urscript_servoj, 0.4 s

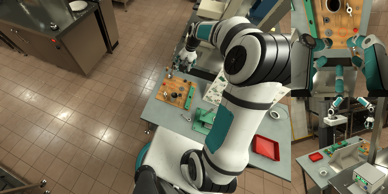R joints -21 29 90 1 61 -15, 599 209 300, -1 1 -100, 81 59 0, 55, tips 0 -36 147, 35 -11 147, 21 29 147, -21 29 146, -35 -11 146. Torso joints 722. Base. Camera 2 215 889, 43 19 -88, 41 -91 0
servoj([-0.3638, 0.5090, 1.5765, 0.0117, 1.0599, -0.2669])
rq_move(166)
set_thumb([0.000, -0.036, 0.147])
set_index([0.035, -0.011, 0.147])
set_middle([0.021, 0.029, 0.147])
set_ring([-0.021, 0.029, 0.146])
set_little([-0.035, -0.011, 0.146])
set_torso([0.722])
set_base([0.000, 0.000, 0.0000])

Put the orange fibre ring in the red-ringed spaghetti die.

servoj([-0.3662, 0.5926, 1.5719, 0.0111, 0.9772, -0.3135])
rq_move(147)
set_thumb([0.000, -0.042, 0.147])
set_index([0.040, -0.013, 0.146])
set_middle([0.024, 0.033, 0.147])
set_ring([-0.024, 0.034, 0.146])
set_little([-0.040, -0.013, 0.146])
set_base([0.000, 0.000, -0.0001])
